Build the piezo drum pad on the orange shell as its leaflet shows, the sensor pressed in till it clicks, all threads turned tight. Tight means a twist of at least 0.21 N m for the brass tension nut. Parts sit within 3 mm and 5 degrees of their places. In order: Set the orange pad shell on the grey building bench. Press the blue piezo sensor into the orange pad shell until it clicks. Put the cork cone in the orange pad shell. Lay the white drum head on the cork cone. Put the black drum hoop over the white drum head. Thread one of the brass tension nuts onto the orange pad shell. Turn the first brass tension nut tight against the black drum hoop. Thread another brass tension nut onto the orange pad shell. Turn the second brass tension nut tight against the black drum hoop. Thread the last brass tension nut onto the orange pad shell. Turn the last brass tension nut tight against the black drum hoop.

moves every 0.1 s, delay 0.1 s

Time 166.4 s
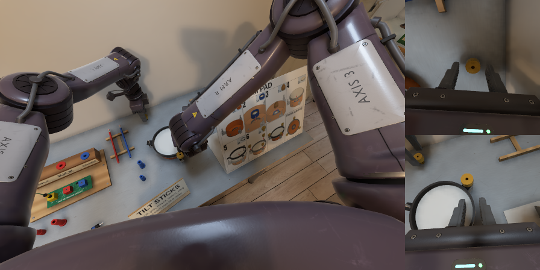C558 R483636341480573566596500529024e539524314 L430650372500600500477500597048e426555301

L500505497
L501504497
L501502497
L501500498
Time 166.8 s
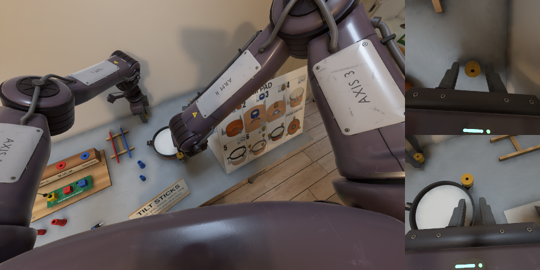C558 R483636341480573566596500529024e539524314 L430653372501600500477500597048e425556301

hold
L501499497500500500472
hold
hold
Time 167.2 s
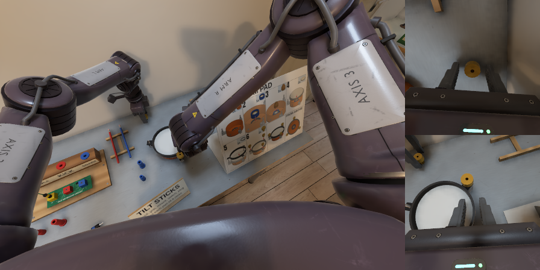C558 R483636341480573566596500529024e539524314 L430653372501600500477500597048e426557301

hold
hold
hold
hold
L500498498500500501492
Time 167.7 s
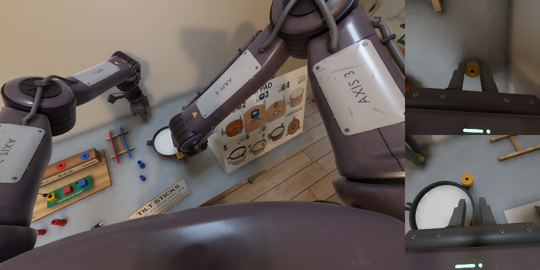C558 R483636341480573566596500529024e539524314 L430653372501600500477500597027e426557301

hold
L501499497500500500500
L502499497
hold
hold
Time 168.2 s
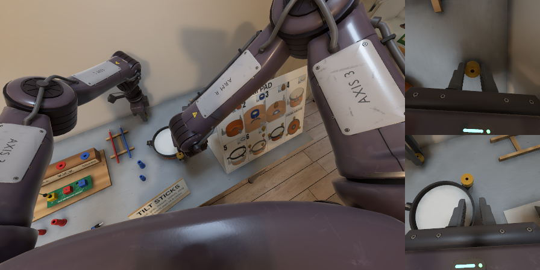C558 R483636341480573566596500529024e539524314 L430653372500600500477500597027e426557301

hold
L501487497
L501474496
L500462493500499500500
L503458488500498500500
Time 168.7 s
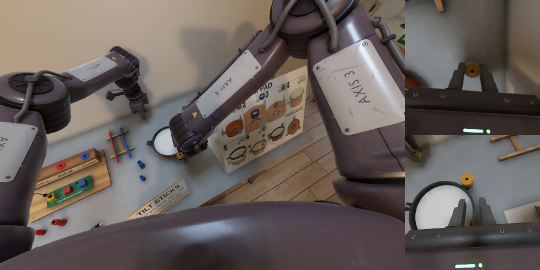C558 R483636341480573566596500529024e539524313 L430648372500600500477500597027e424553300

L508464475499495500500e474474489
L513474464499492500500e470478485
L516483457500490500500e471481483
L517489455500490500500e475485483
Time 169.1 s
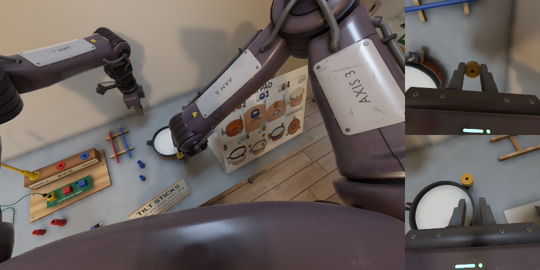C558 R483635341480573566596500529024e539524314 L434633362500600500469500595027e410541295

L517492454499490500500e481487485
L517492455499490500500e483492486
L517497458499491500500e488492489
L514502464499492500500e492494492
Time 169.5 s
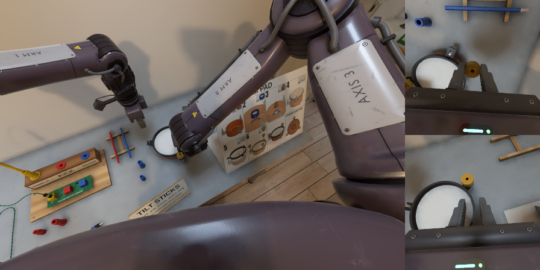C558 R483636341480573566596500529024e539524314 L441629343500600501455499589027e399535286

L510509477499494500500e497502498
L505513489e499506501
L502509496
hold
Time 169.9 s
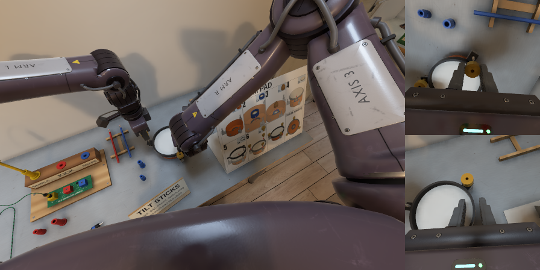C558 R483635341480573566596500529024e539524314 L445632332500600500447500585027e397535285

hold
hold
hold
hold
L501499500
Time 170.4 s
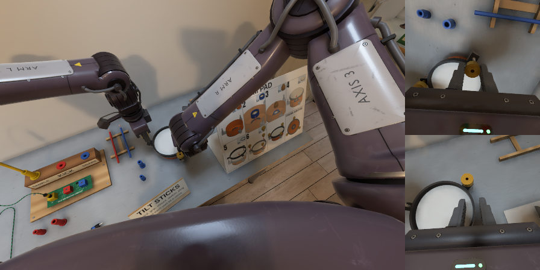C558 R483635341480573566596500529024e539524314 L445633332500600500447500585027e397535285

hold
hold
L501500499
R501501499 L501502500
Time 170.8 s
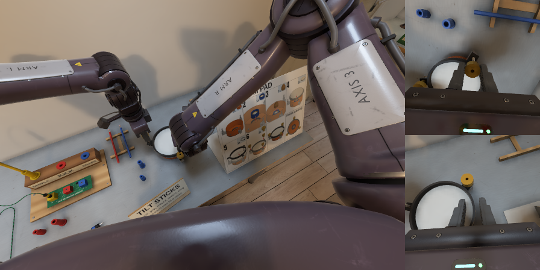C558 R483635341480573566596500529024e539524314 L445633332500600500447500585027e397535285

R501504499e505508504 L501503500
R501505499e507512506 L501504500
R501504499e506511505 L501505501501500500500
R501504500e505510504 L501504501
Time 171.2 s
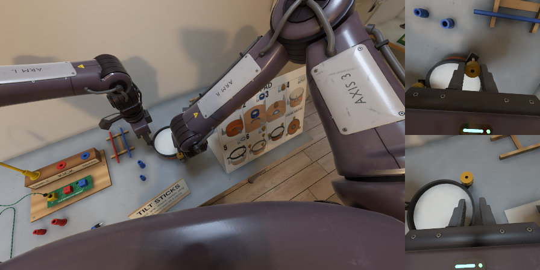C558 R483637341480573566596500529024e541527315 L445635333500600500447500585027e397536285

R501504499e506510504 L501504500
R500504499e507513505 L502504499
R500504499e506512504 L502505499
R501504499 L501505499
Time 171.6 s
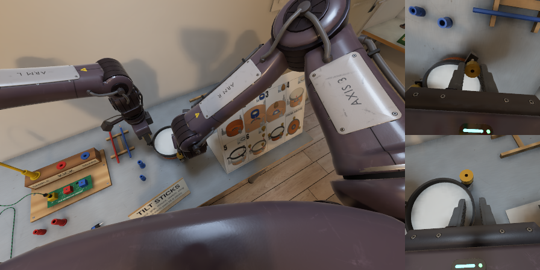C558 R483640341480573566596500529024e543531317 L445638333500600500447500585027e397537286

R501504499499501500500 L501504499
R501504499 L501504500
R501504499500500500500 L501505500
L501504500
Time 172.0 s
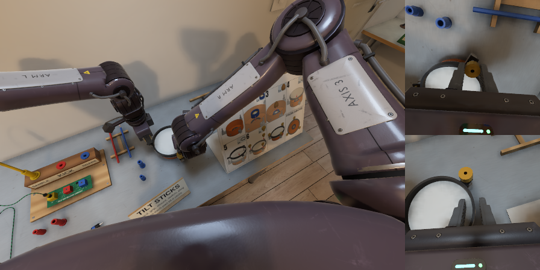C558 R483641341481573565596500528024e544533318 L445640333500600500447500585027e398538286

L501504499
hold
hold
R501500499 L501501499500511500500
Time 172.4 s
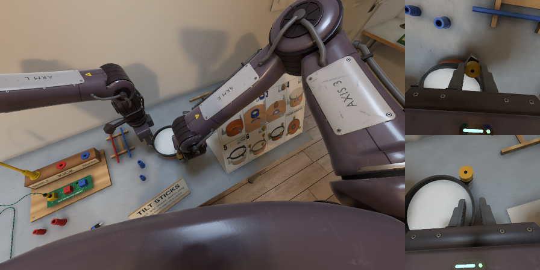C558 R483642341481573565596500528024e543534318 L445641333500600501447499585027e398539286

R502501499500501500476 L501501499500524500500
L502501499500537500500e507492504
R501499499 L501501499500547500500
L501501499500552500500
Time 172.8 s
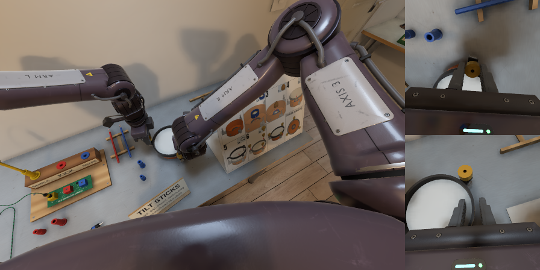C558 R484642341481573565596500527023e543535318 L445641334500600500488500599027e399537287

L501501499500553500500e509489504
L501501499501553500500e507492503
L502501499501553500500e503499502
L502501499501553500500e502503502
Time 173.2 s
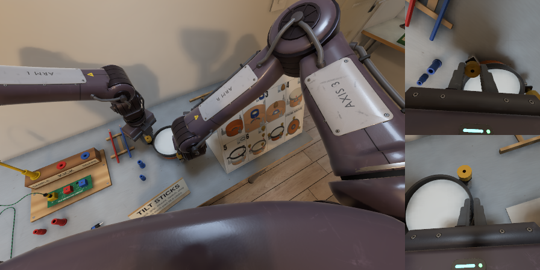C558 R484642341482573565596500527004e543535318 L445641333500600500563500578027e401533288

L502501499501553500500e502502502
L502501499501553500500e502502502
L502501500501554500500e502502502
L502501500501554500500e500505501
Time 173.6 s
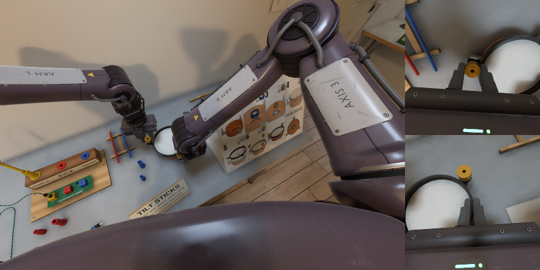C558 R484643341482573565596500526004e543535318 L445642333500600500600500509027e401533288

L502501500501553500500
L502501500501553500500e502503502
L502501500501553500500
L502501499501553500500e501505502
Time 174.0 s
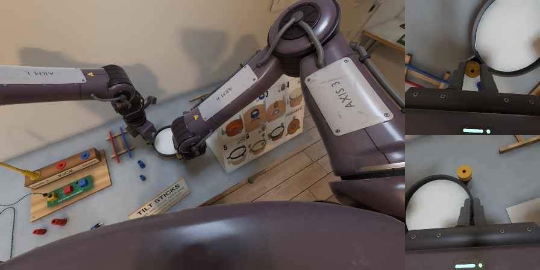C558 R484642341482573565596500526004e543535318 L445641333500600500575500434027e401533288

L502501499501553500500
L502500499500553500500e500503501
L502500499500553500500
L503500499501553500500
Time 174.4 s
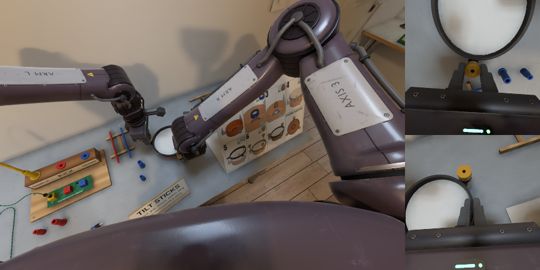C558 R484642341482573565596500527004e543535318 L445641333500600500505500400027e401533287

L503501499501551500510
L503501499500539500509
L502500499500525500500
L502500499500513500500
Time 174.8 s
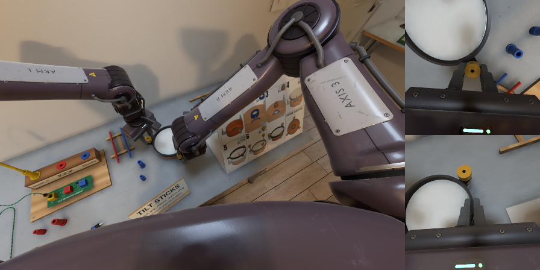C558 R484642341482573565596500527004e543535318 L445641333500600500442500418031e403529288

L501500499
hold
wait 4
R501499498
R501499497
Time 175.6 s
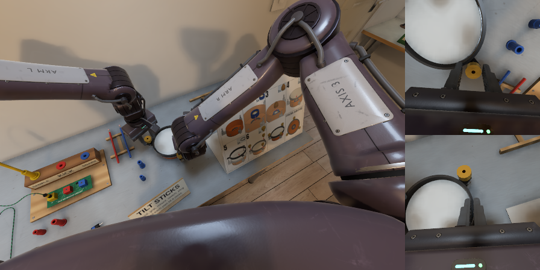C558 R484642341482573565596500527004e543535318 L445642333500600500437500422036e404529288

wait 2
L500499498501492500500
L499499499501481500500
L499499499500466500500
L500499499500454499500
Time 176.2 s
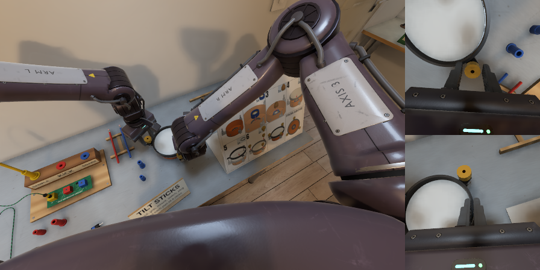C558 R484642341482573565596500527004e543535318 L445642333500600501448500414036e403530287

L501499499500448499500
L501499499500447500500
L501499499499447500500e498511501
L501499499500447500500
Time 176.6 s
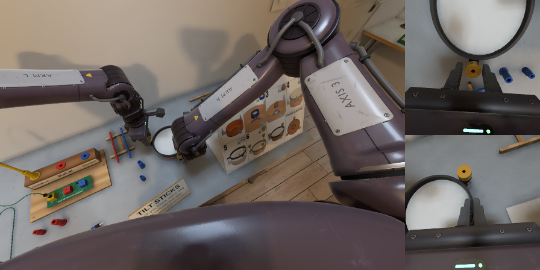C558 R484642341482573566596500527004e543535318 L445642333500600500522500402036e399536286

L501499499500447500500
L501500498500447500500
L501499499500447500500
L501499499500447500500e500508501
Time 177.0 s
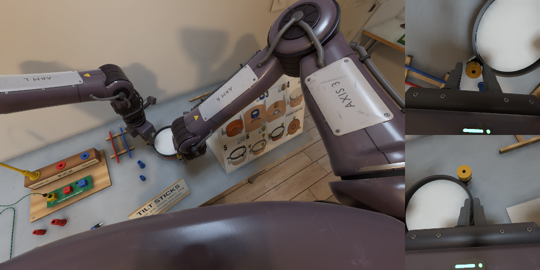C558 R484642341482573566596500527004e543535318 L444642333500600500586500449036e397541286

L501499499500447500500
L501499499500447500500
L501499499500447500500
L501499499500447500500e502500502
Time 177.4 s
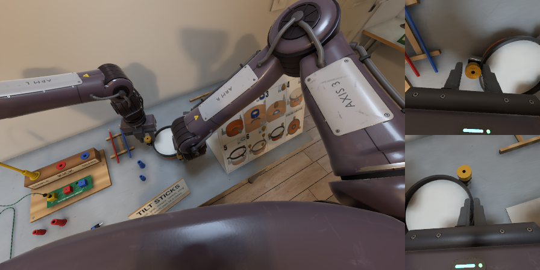C558 R484642341482573566596500527004e543535318 L444642333500600500596500528036e396545285

L501499499500447500500
L501499499500447500500e502498502
L501500498500446499500e502500501
L501499499500446499500
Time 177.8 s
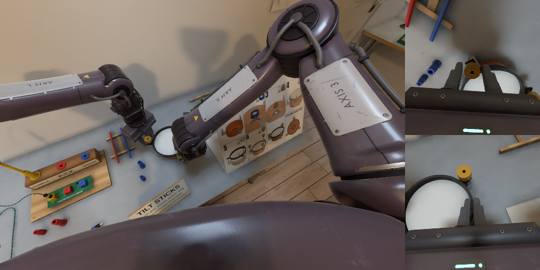C558 R484643341482573566596500527004e543535318 L444642333500600500545500589036e396546285

L501499498499447500500e502500502
L501498499499447500500
L501498500500447500500e504498503
L501500499500447500500e502498502
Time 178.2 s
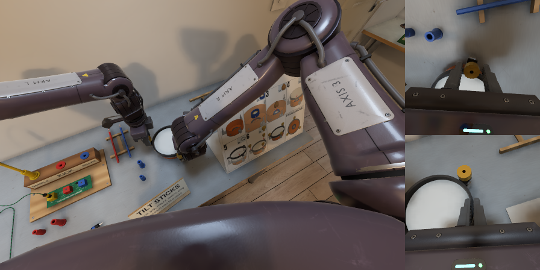C558 R484642341482573566596500527004e543534318 L445641333500600500465500594036e395545285

L501499499500447500500
L501500498499447500500e502501502
L501499499500446500500e502498502
L501498499500448500500
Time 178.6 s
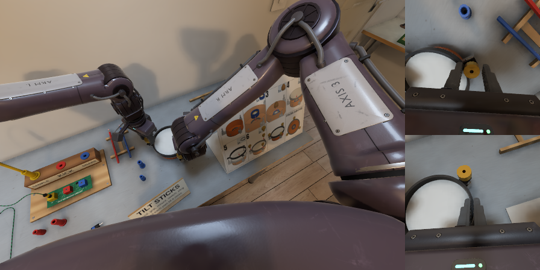C558 R484642341482573566596500527004e543535318 L445642333500600500408500538036e396545285

L501499499500455499500
L500500499500465500500
L500499499500480500500
hold
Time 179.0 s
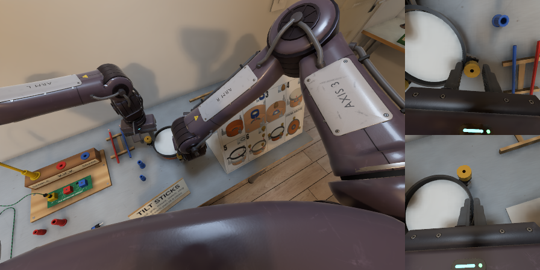C558 R484643341482573566596500527004e543535318 L444642333500600500404500471036e395549284

hold
L501499499500500500484
hold
hold
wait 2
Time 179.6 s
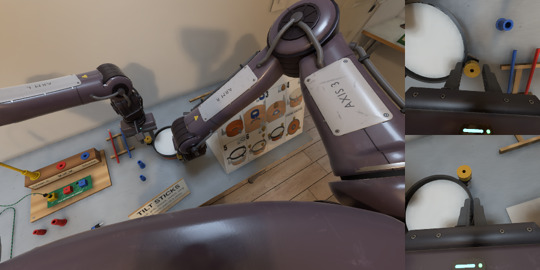C558 R484643341482573566596500527004e543535318 L444642333501600500406501466036e395549284

hold
L500499499500504501500e502496503
L501499499500523501492e504492504
L501499499500542500500
